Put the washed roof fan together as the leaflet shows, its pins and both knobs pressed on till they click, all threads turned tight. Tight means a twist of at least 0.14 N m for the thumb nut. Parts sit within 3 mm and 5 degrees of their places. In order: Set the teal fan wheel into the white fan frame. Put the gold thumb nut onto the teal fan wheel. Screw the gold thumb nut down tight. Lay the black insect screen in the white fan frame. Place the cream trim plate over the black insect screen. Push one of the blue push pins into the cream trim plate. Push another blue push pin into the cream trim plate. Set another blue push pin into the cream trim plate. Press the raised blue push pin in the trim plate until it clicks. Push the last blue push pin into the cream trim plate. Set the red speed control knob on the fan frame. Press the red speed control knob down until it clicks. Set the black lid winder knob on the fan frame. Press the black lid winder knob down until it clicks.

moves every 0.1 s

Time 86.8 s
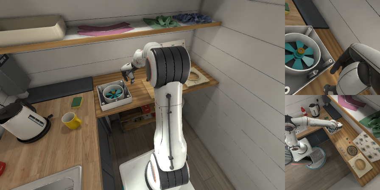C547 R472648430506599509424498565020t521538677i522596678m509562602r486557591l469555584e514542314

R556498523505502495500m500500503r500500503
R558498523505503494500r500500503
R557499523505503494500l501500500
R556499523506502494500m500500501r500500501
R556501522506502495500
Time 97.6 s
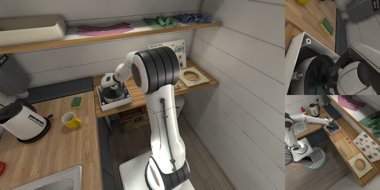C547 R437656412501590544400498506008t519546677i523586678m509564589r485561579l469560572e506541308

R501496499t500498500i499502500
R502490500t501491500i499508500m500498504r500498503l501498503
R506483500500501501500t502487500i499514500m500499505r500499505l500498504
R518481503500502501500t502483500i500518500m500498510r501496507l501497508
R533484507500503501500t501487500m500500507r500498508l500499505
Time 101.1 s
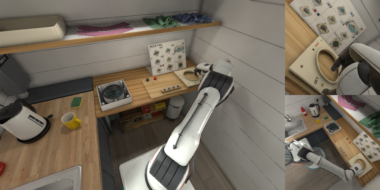C547 R626659456517596523465484592037t521526677i522607678m508562605r486557594l470556584e570576333

R507507503501502499500
R501502501
hold
hold
hold
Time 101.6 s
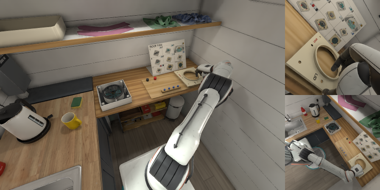C547 R628661457518595524466483593037t521526677i522607678m508562605r486557594l470556584e571578334

hold
R498498499
hold
R498498500
hold
R499499499
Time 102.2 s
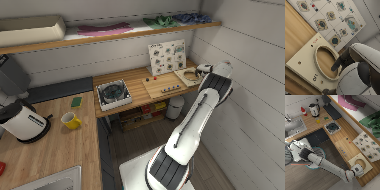C547 R628661457518595524466483593037t521526677i522607678m508562605r486557594l470556584e570578334

hold
R499504498t501501500
R499513497500499500500
R498519497
R499518498
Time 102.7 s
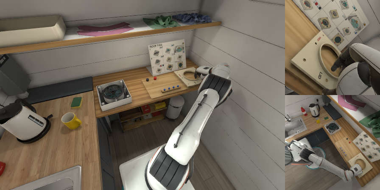C547 R628667456518595524466483592037t521526677i522607678m508562605r486557594l470556584e571580334

R499511498
R499505498
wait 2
Rt500503500i500498500
Rt500505500i500496500
Rt500505500
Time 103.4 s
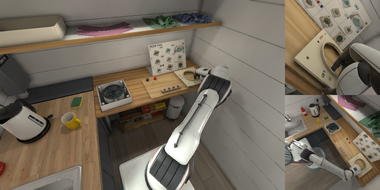C547 R628670456518595524466483592034t522529677i522605678m508562605r486557594l470556584e571581334

Rt500505500i500496500
Rt500504500i500496500
Rt499504500i499496500
Rt500504500i499496500
Rt500504500i499496500
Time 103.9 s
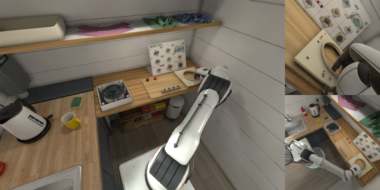C547 R628670456518595524466483592025t521535677i521600678m509562605r486557594l470556584e571581334

Rt500499500i500499500
Rt501510498i501489498m500500498r500500498l500500499
Rt502522494i503478494m500499495r500500496l501500496
Rt503531491i504470491r500500496
R499497499m500500495r500500496l501501496
R498487499t503530491i504470491m500500495r500500496l501501496
R495477498501499500500r500500496
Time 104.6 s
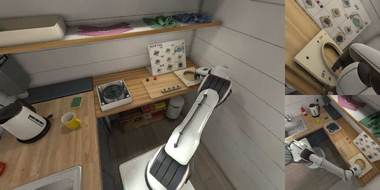C547 R627668456518595524466484593021t521537676i522598678m509561598r486557588l470556579e571580334

R484473493501496500500t503530491m500500496r500501496l500501497
R470476488501493500500m500500496r500501496l500501497
R458479485500491500500
R452482483500489500500m500501496r499501496l500501497
R450485482500487501500
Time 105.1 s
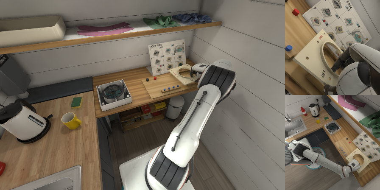C547 R611657450516595527454483587021t521537676i522598678m509561593r486558583l470558574e563565328

R451487483499486501500
R449488484499485501500m500502498r500502498l500501499
R450490485499484502500
R450491486500483502500
R450491488500482502500r499502499
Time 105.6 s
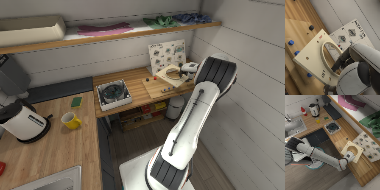C547 R584651443509595530431484571022t521537676i522598678m509564589r486560580l469559572e554554322

R450491489499482502500
R449492490499481502500
R448493491499481502500
R448494491499481501500
R447495492500480501500
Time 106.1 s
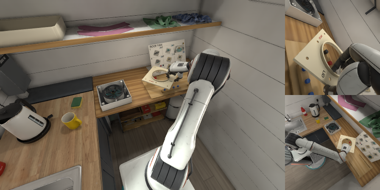C547 R557648438499595531412484544022t521537676i522598678m509564589r485561580l469559572e547551322

R445494493500480502500
R444494494499481502500
R443495494499481502500
R442497494499481502500
R439497493500481502500
